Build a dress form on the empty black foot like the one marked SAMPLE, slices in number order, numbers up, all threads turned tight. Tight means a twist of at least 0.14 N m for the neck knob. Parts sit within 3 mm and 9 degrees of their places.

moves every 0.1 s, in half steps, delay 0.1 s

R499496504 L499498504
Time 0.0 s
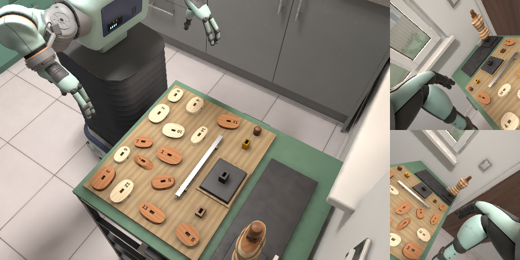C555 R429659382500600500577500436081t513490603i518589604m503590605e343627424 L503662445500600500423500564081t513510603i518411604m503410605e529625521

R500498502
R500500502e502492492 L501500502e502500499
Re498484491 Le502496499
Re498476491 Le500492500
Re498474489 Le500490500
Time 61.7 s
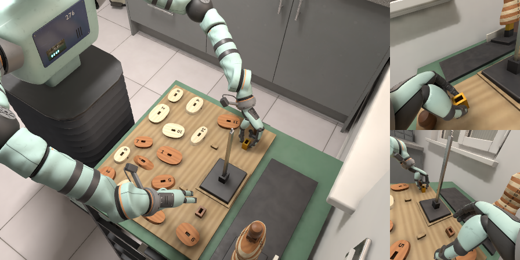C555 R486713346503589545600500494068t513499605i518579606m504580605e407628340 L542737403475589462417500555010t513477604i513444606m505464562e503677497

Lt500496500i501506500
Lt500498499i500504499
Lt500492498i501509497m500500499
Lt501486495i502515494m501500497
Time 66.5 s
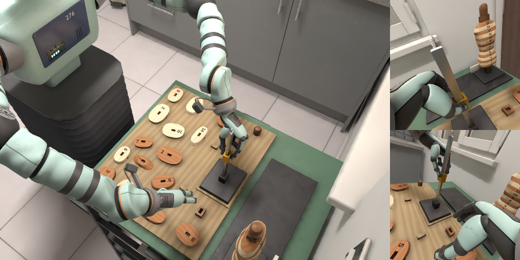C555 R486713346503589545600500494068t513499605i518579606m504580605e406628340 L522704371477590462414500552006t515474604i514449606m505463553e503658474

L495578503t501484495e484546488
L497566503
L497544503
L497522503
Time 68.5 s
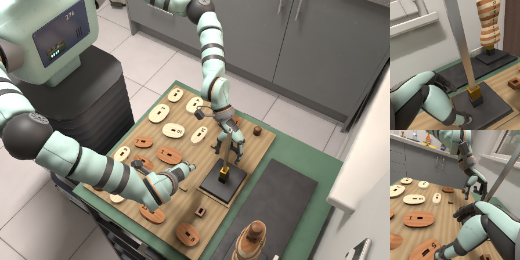C555 R484722368476589538585500553068t513499605i518579606m504580605e418641346 L522722384477590462415500552038t513495605i513426606m505463559e504668486

R495514546500464500500 L430506580500510500500e507500578
R495514546500466500500 L426508579500510502500m500500501
R495514546500466500500 L426508577501510504500
R494514544500468500500 L424510579501510502500
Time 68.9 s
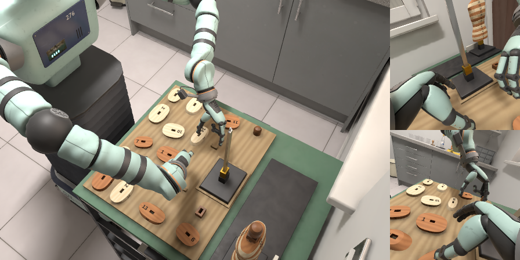C555 R483726378466589530567500574068t513499605i518579606m504580605e425646353 L509723401476590463418501557047t512501605i513420605m505463562e505669504

R495512540500470500500 L424510579500510502500
R495508530500478500500 L425508577500510502500
R495504519500486500500 L425508577501510502500e483498564
R496500509 L425510577501510502500e480496561
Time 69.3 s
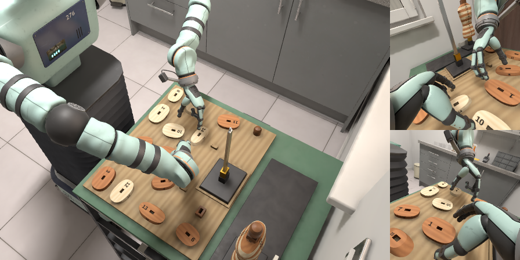C555 R483729386460589522549500587068t513499605i518579606m504580605e430651360 L493726419473589465422501563047t512501605i513420605m505463562e502671521

L425510577500510502500e475498562
L427508573500508502500
L435506567501508502500
L451504550
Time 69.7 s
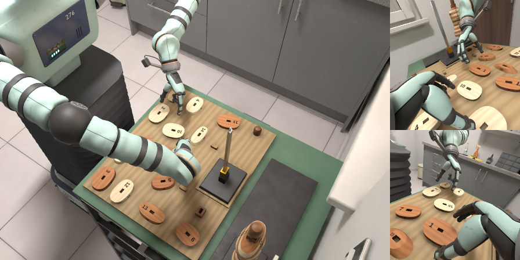C555 R482730387459589521546500589068t513499605i518579606m504580605e431652362 L477728436470589466426501568047t512501605i513420605m505463562e496671535

L468504532500504500500
L482502514
hold
hold
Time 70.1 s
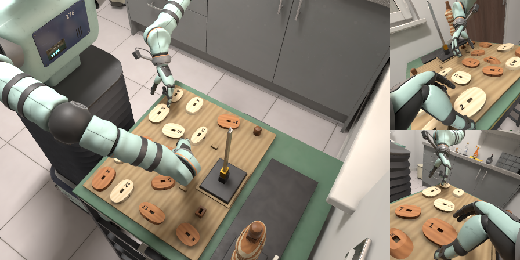C555 R483729387459589521547500589068t513499605i518579606m504580605e431652362 L470729444469589467429500570047t512501605i513420605m505463562e492671542

hold
hold
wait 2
R494498499
hold
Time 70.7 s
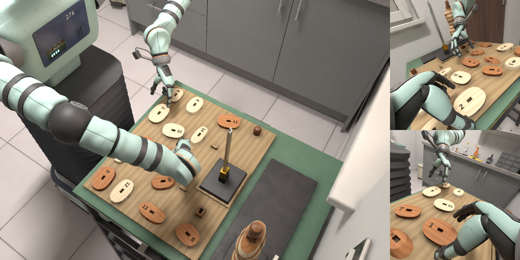C555 R482730387459589521547500589068t513499605i518579606m504580605e431652362 L470729444468589467429500570047t512501605i513420605m505463562e492671541

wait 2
R498496501i500501500m500499500
Rt500498500i499503500m500488498
Rt500495499i497506499m500467484
Rt500492499i496508499m501461469
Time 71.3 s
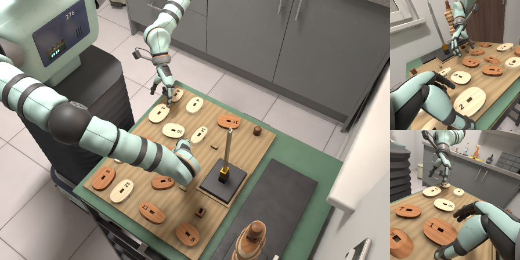C555 R482730387459589521547500589068t513498605i518581606m504577605e431652361 L470729444468589467429500570047t512501605i513420605m505463562e492671541

Rt500492499i496507499m502471463
Rm502487474
hold
Rm500498494
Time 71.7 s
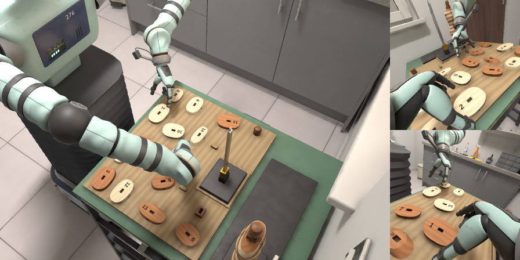C555 R482730387459589521547500589061t513490603i513589604m505538569e431652361 L470729444468589467429500570047t512501605i513420605m505463562e492671541

Rm500499496
hold
hold
hold
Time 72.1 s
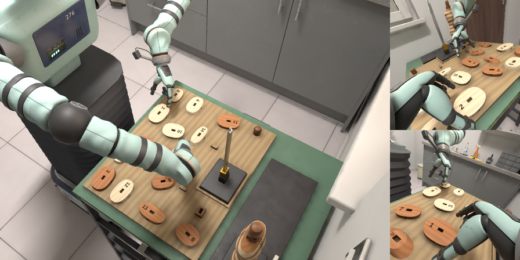C555 R482730387459589521547500589060t513489603i513588604m505536563e431652361 L470729444468589467429500570047t512501605i513420605m505463562e492671541

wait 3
Rt500502501i500499500
Rt500509501i500495501
Ri500495501
Rt500505501i500496500
Ri500500499
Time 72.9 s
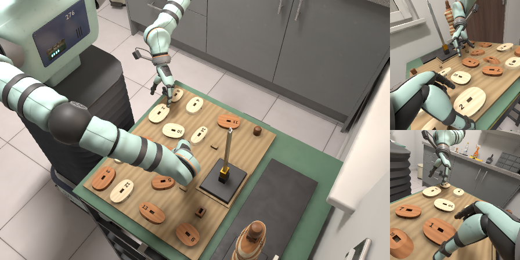C555 R482730387459589521547500589050t513496604i513580607m505536563e431652361 L470729444468589467429500570047t512501605i513420605m505463562e492671541

Rt500501500
Ri500503498
Rt500501499i500503498
Ri499503498
